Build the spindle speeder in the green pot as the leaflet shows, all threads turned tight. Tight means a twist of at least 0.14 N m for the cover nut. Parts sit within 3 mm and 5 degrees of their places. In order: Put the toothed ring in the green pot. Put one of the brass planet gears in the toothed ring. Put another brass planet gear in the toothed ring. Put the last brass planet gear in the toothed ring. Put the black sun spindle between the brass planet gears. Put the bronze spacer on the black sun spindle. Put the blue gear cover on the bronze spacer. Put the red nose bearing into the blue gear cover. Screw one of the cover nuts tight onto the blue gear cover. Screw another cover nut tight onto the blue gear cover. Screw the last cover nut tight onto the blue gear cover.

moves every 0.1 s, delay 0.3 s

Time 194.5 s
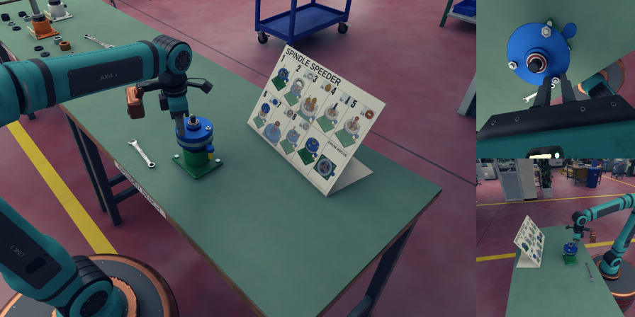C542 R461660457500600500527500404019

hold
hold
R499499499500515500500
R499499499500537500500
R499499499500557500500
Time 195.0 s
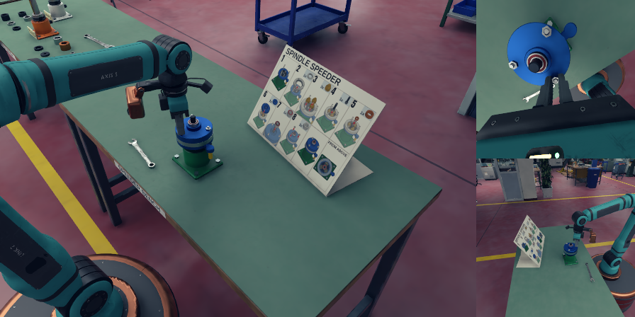C542 R461660457500600500527500404012

R499499499500568500500
R499499500500572500500
R499499500500573500500
R499499500500573500500
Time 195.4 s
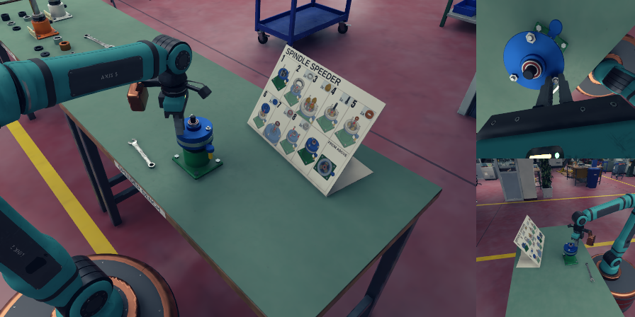C542 R461660457500600500476500403012

R499499500500573500500
R499499500500573499500
R499499500500573499500
R499499500500573499500
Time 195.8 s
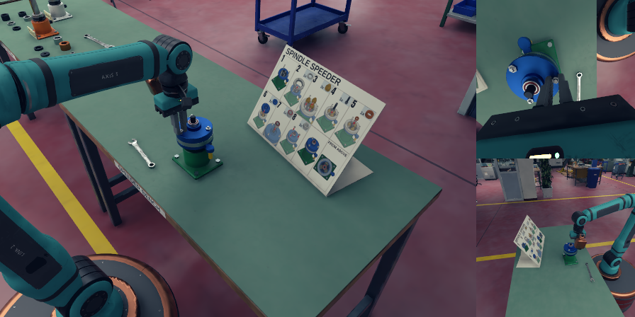C542 R461660457499600499408499461012

R499499500500574499500
R499499500500574499500
R499499500500574499500
R499499500500573499500
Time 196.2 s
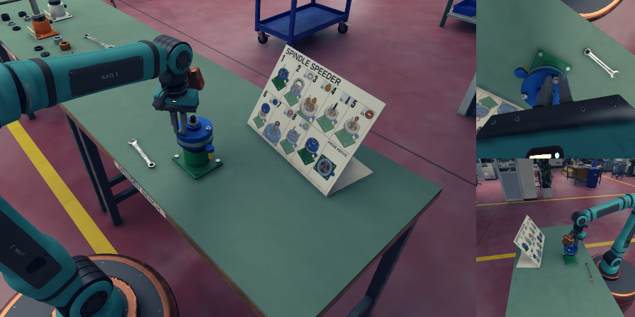C542 R460660457499600500405500532012

R499499500500573499500
R499499500500573500500
R500499500500573500500
R500499500500574500500
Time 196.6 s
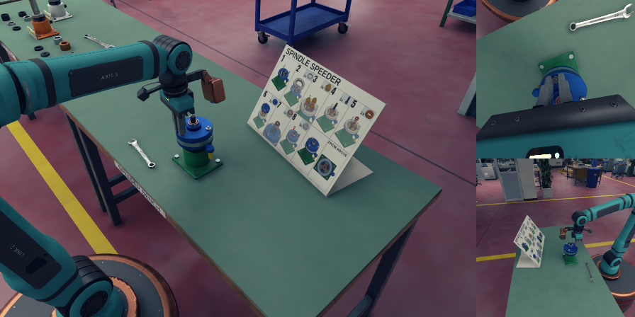C542 R460660457500600500460500592012

R500499500500574500500
R499499500500574500500
R499499500500573500500
R499499499499573500500
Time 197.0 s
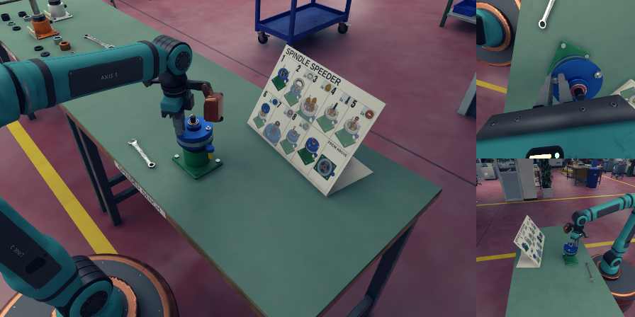C542 R460660457500600500550500586012

R499499499499573500500
R499499499500573500500
R499499499500563500500
R499499499500542500500
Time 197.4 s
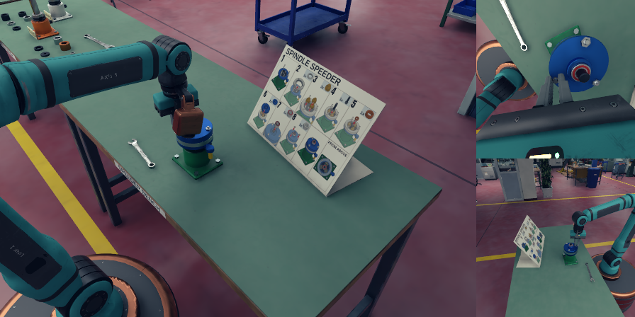C542 R460660458500600500598500521012

hold
hold
hold
hold
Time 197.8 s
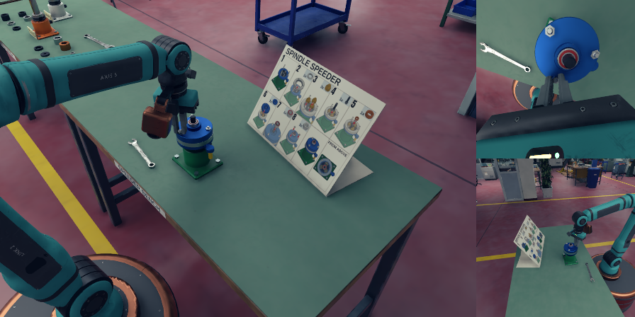C542 R460660458500600500597500476012

R499499499500500500510
R499499499500500500507
R499499500500497500500
R500499500500479500500
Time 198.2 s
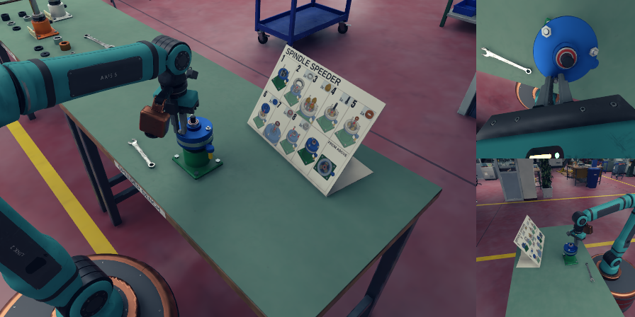C542 R460660457500600500597500475022

R500499500500456500500
R500499499500438500500
R499499499500430500500
R499499499500428500500
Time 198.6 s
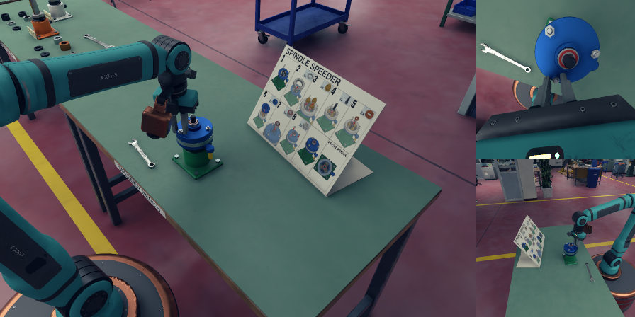C542 R460660458500600500600500493019

R499499499500427500500
R499499499500427500500
R499499499500426500500
R499499500500426500500
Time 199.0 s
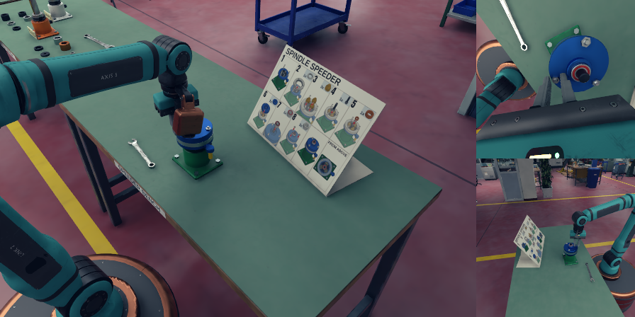C542 R460660457500600500574500567019

R499499500501426500500
R499499499501427500500
R500499499501427500500
R500499499500427500500
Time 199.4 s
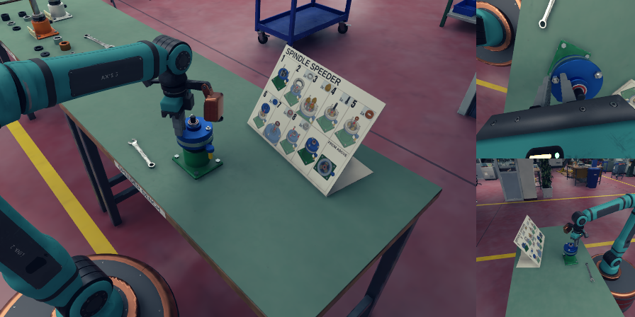C542 R460660458500600500500500600019

R500499499500427500500
R499499499500427500500
R499499499501426500500
R499499499501426500500
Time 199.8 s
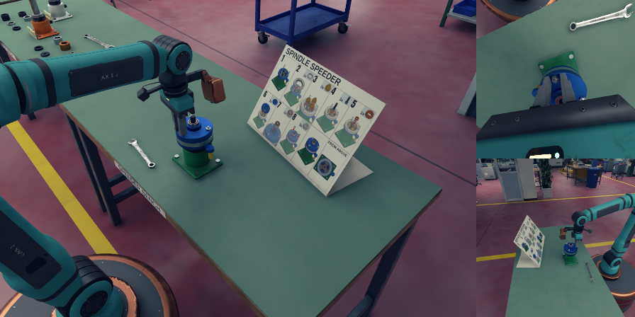C542 R461660458500600499427500568019

R500499499501426500500
R500499499500427500500
R500499500500427500500
R499499500500427500500
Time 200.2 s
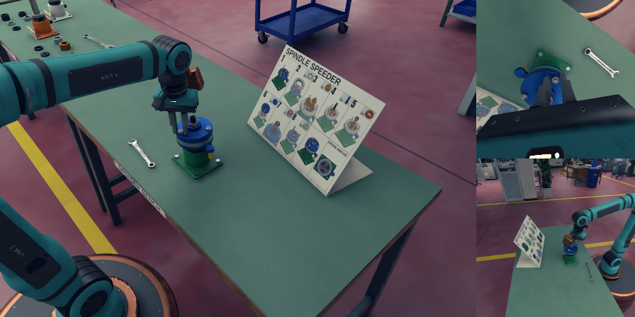C542 R460660457500600500402500481019

R499499500500427501500
R499499499500427500500
R500499499500426500500
R500499499500427500500
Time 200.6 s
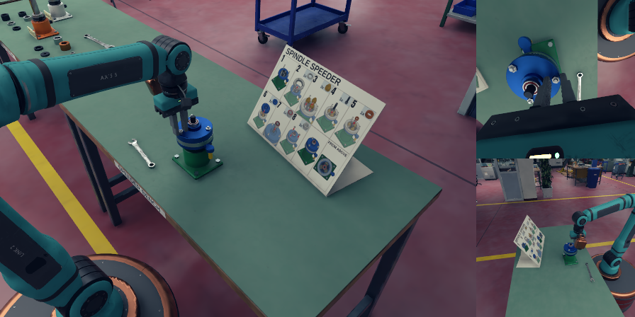C542 R460660458500600500439500421019

R499499499499443500500
R499499500499466500500
hold
hold
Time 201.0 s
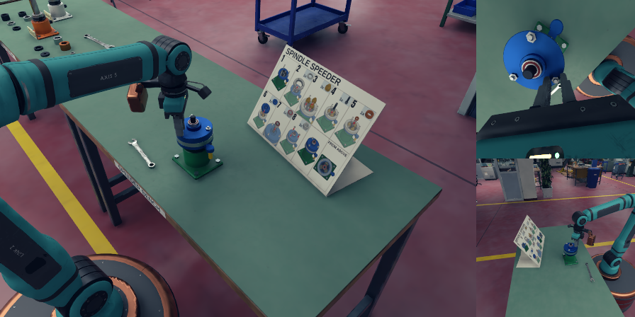C542 R460660457500600500520500402019

R500499499500499500500
hold
hold
hold
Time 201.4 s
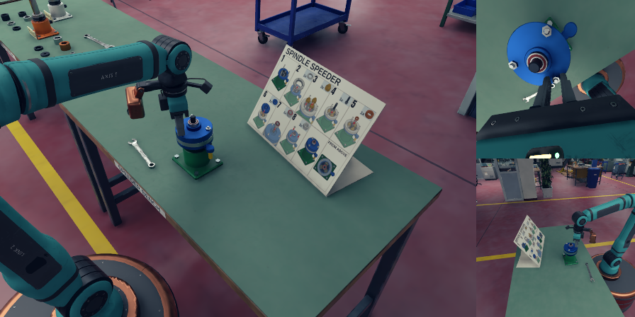C542 R460660458500600500527500404019

R499499499500500500489
hold
hold
hold
R499499499500507500500
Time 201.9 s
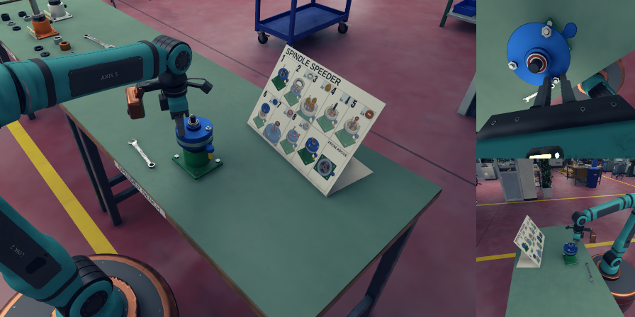C542 R461660457500600500527500404012

R499499499500528500500
R499499499500549500500
R499499499500564500500
R499499499500570500500
R499499499500573500500
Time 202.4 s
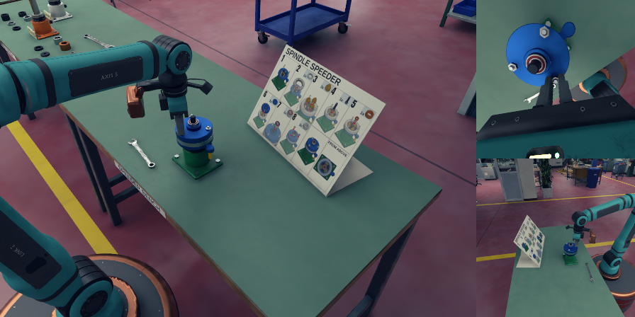C542 R461660457500600500503500400012

R499499500500574500500
R499499500500574499500
R499499500500573499500
R499499500500573499500
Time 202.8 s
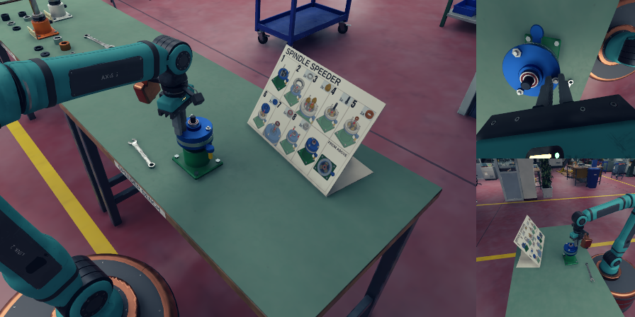C542 R461660457500600499430499429012

R499499500501573499500
R499499500501573499500
R499499500500574499500
R499499500500574500500
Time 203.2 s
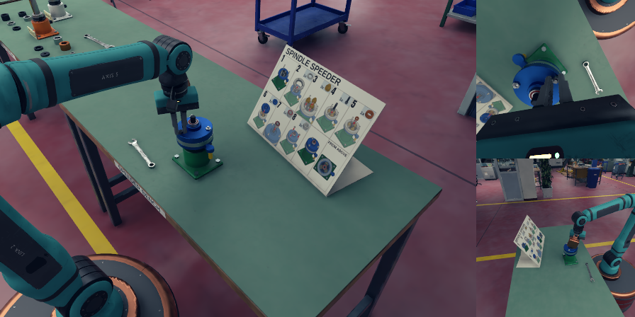C542 R460660457499600499400499504012

R499499500500574500500
R499499500500573500500
R500499500500573499500
R500499500500573499500
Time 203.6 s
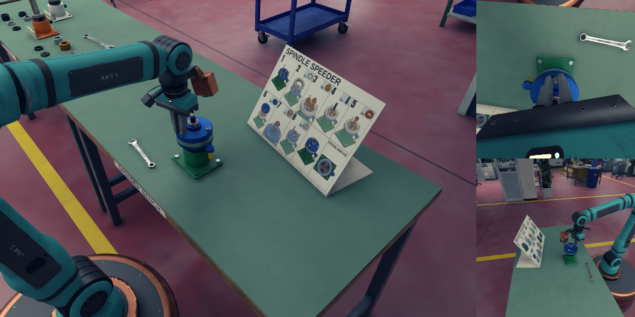C542 R460660457499600500428500569012

R500499500500573500500
R500499500500574500500
R500499499500574500500
R500499499499574500500
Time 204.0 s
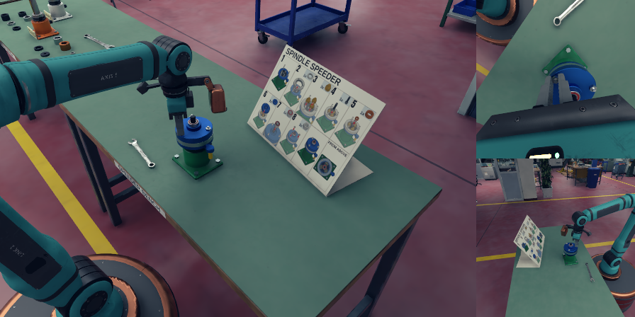C542 R460660457500600500513500599012

R500499499499573500500
R499499499499573500500
R499499499500573500500
R499499499500570500500
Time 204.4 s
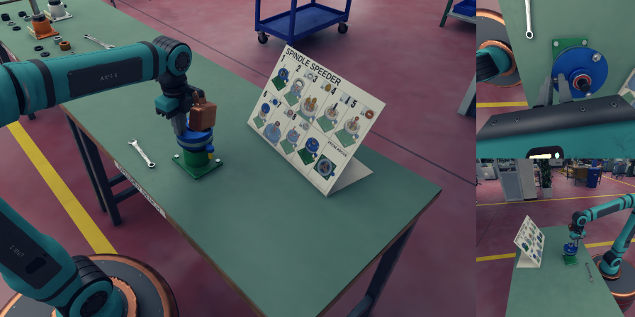C542 R460660458500600501576500565012

R499499499500550500500
R499499499500528500500
hold
hold
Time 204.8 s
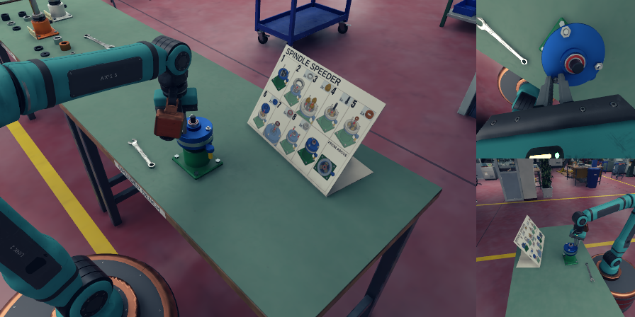C542 R460660458501600500600499491012

hold
hold
R499499499500500500510
R499499499500500500507
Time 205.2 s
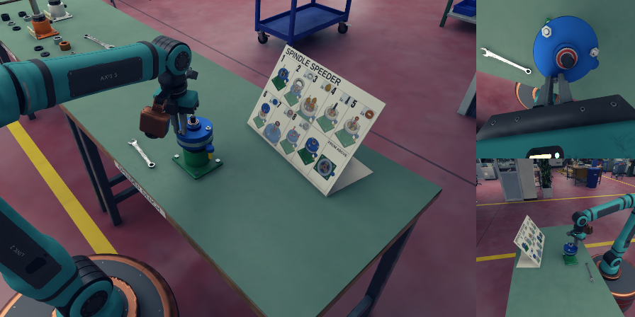C542 R461660458501600500597499475012

hold
hold
R500499500500487500500
R500499499500465500500
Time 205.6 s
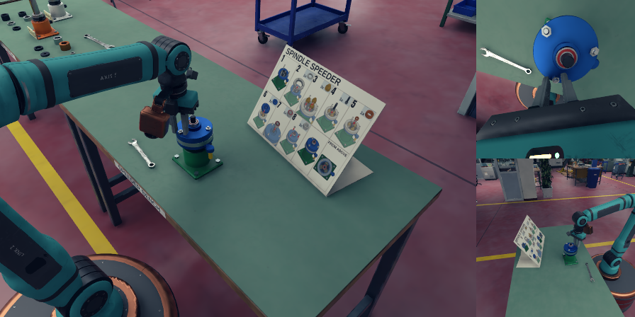C542 R460660457501600500597500475019

R500499499500445500500
R499499499500433500500
R499499500500428500500
R499499500500427500500
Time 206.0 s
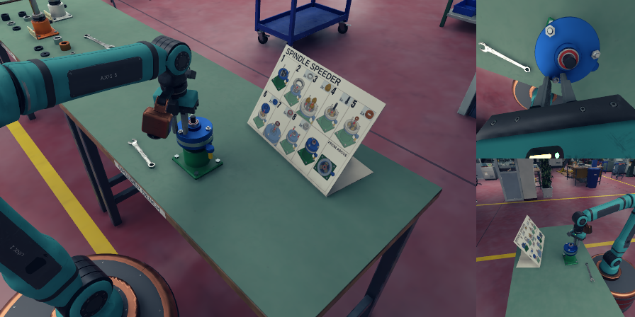C542 R461660457500600500600500504019

R499499499500426500500
R499499499500426500500
R499499499500426500500
R499499499500427500500
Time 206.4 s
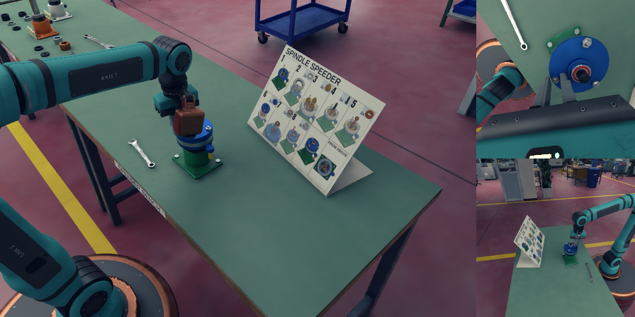C542 R461660458500600500565500576019

R499499499501427500500
R499499499501427500500
R499499499501427500500
R500499499500427500500
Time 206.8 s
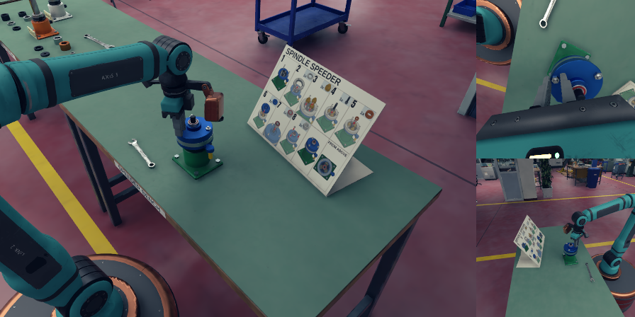C542 R460660458500600500498500600019

R500499499500426500500
R500499500500426500500
R499499500501426500500
R499499499501427500500
